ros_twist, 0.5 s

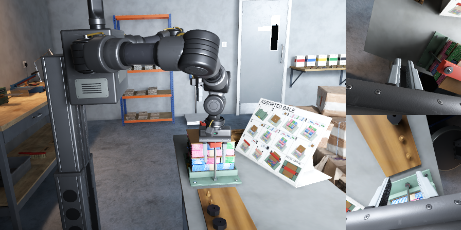R 481 -253 149, 0 0 -100, -99 14 0, 54. L 493 264 261, 0 0 -100, 19 -98 0, 13. Base. Camera 308 -1192 583, 3 96 -27, 100 -4 -3

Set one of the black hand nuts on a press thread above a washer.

right_twist: {linear: {x: -0.041, y: -0.198, z: -0.123}, angular: {x: 0.01, y: 0.01, z: -0.31}}
right_gripper: {position: 0.054}
left_twist: {linear: {x: 0.000, y: 0.000, z: 0.000}, angular: {x: 0.00, y: 0.00, z: 0.00}}
left_gripper: {position: 0.013}
cmd_vel: {linear: {x: 0.000, y: 0.000}, angular: {z: 0.000}}
